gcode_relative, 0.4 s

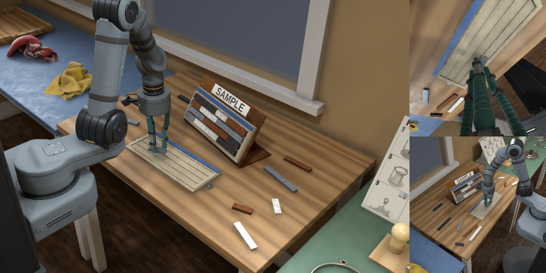R 448 44 62, 0 -1 -100, -15 -99 1, 29. Base. Camera -255 -853 875, 59 57 -57, 70 -71 1

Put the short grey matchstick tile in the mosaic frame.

G91 G1 X-5.7 Y61.3 Z-7.9 A-0.2 B0.0 C-14.8 S18.9
